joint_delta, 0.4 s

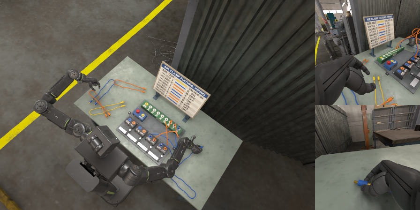R joints 38 32 -42 54 -10 -72 155, 624 -476 0, 67 -27 -69, -37 -93 0, 2, tips 13 29 104, 13 49 105, 5 37 58, -8 34 52, -17 33 46. L joints 108 106 -100 104 127 -70 -9, 373 420 282, -15 -55 -82, -97 25 0, 14, tips 12 -21 104, 13 -58 105, 5 -36 62, -9 -34 55, -18 -33 50. Torso joints 813. Base. Camera -6 -303 1652, 38 19 -90, 62 -78 10

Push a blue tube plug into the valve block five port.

R499504502510502493496498t503527487i505475487m500500497r500500497l500500497 Lt500500500i500500500m500501499r500500499l500500500 B500500500
